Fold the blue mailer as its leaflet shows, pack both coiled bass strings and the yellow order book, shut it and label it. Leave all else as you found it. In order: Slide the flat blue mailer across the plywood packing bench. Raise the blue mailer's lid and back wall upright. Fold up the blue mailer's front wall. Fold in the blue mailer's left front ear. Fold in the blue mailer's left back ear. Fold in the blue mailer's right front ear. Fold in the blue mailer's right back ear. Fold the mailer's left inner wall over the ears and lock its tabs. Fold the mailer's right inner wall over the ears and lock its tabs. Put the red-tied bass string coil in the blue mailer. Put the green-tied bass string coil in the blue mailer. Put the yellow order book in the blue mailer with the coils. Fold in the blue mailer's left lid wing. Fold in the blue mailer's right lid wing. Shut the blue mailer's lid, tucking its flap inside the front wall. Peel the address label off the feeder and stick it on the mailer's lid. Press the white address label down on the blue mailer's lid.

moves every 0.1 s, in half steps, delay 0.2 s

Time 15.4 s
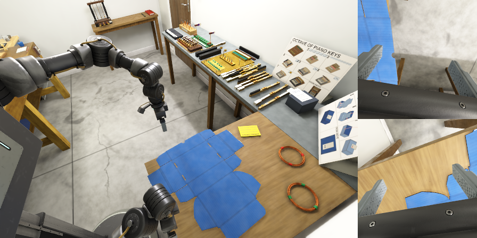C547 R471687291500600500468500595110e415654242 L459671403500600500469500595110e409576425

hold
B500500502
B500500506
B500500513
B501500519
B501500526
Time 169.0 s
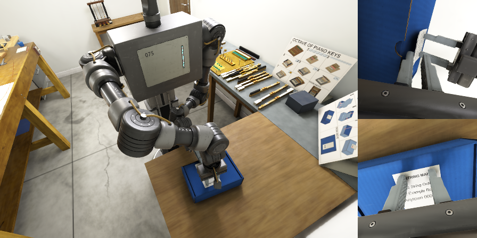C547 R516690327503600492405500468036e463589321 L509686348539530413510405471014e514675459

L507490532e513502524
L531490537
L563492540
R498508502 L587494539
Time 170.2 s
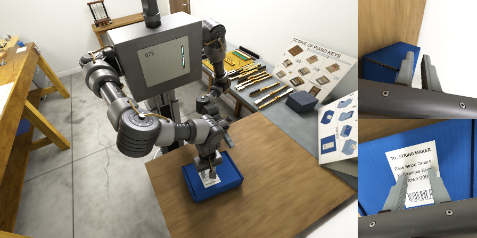C547 R513689336503600492405500468036e463589320 L551683367538530413510405471014e557670478

R498510500 L522500505
R498508502
R496500508
R491490520
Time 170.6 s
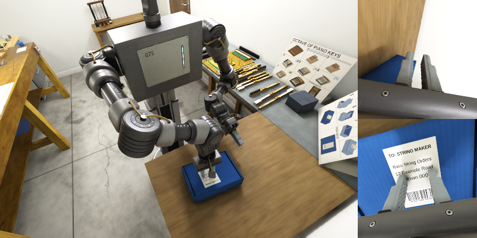C547 R513690336503600492405500468036e463590321 L558683368538530413510405471014e564667480

R487488536
R484490545
R487502540
R493510524
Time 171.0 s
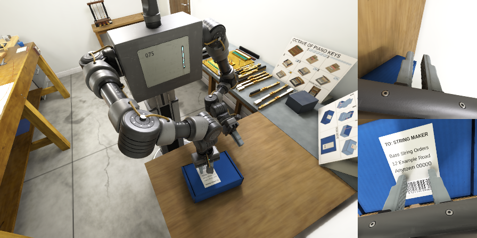C547 R510688343503600492405500468036e464589321 L558684368539530413510405471014e563667480

R498516510
R500516502
R500510500
hold
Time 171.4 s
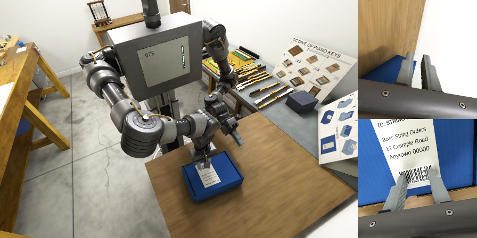C547 R509690346503600492405500468036e464591321 L558684368539531413510405471014e563667480

hold
hold
hold
R500492500500500500514 L500500500500500500536
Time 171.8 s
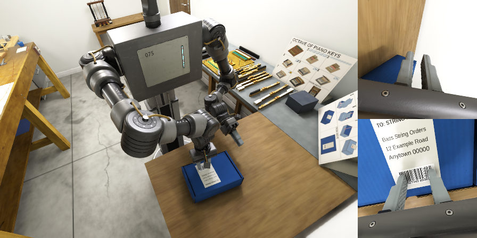C547 R509690346503600492405500468036e464591321 L558684368539530413510405471014e563667480

R494474500
R470454489
R439448476e445452464
R413456465e424456455
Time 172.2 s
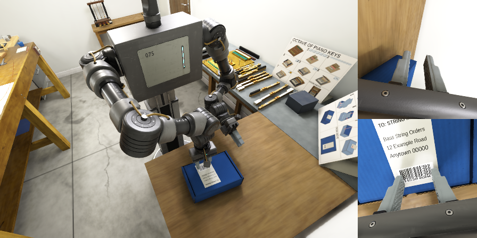C547 R507686345503600492405500468050e462587320 L558684368539530413510405471038e563667480

R397470460e404468455
R393476458e393474456
R395478458e393474464
R397476460e393476472
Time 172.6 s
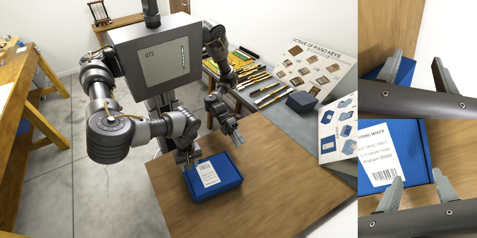C547 R487678337503600492405501468050e443580310 L558684368539530413510405471050e563667480

R401480465e391478478
R425482471
R449488480
R476494489
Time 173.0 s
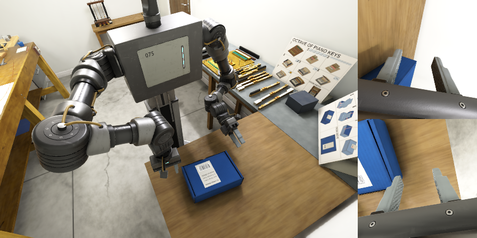C547 R468674330503600492405501468050e422575306 L557684368539530413510405471050e563667480

hold
hold
hold
hold
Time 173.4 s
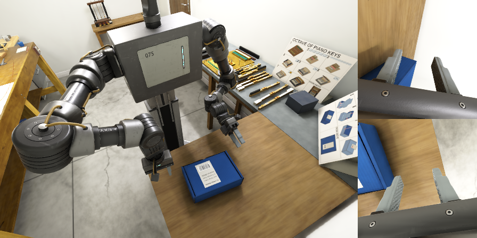C547 R465673329503600492405500468050e418575305 L558684368539530413510405471050e563667480

hold
hold
hold
hold
hold
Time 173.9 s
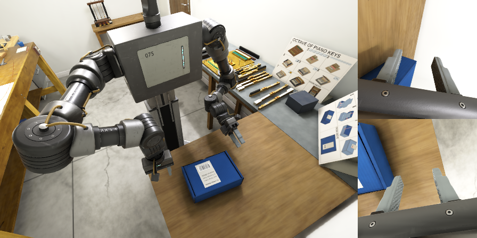C547 R465673329503600492405500468050e419575306 L558684368539530413510405471050e563667480

hold
hold
hold
hold
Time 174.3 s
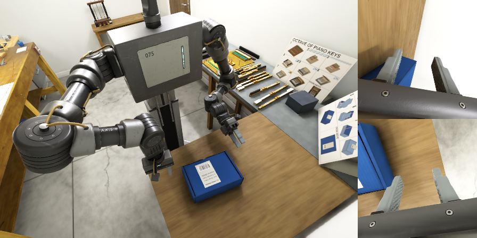C547 R465673329503600492405500468050e419575306 L558684368539530413510405471050e563667480

hold
hold
hold
hold
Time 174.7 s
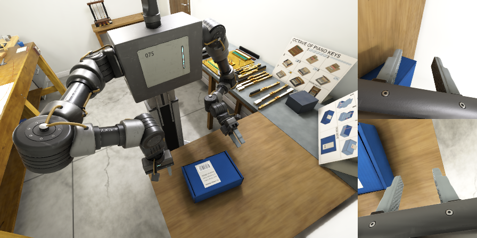C547 R465673329503600492405500468050e419575305 L558684368539530413510405471050e563667480

done
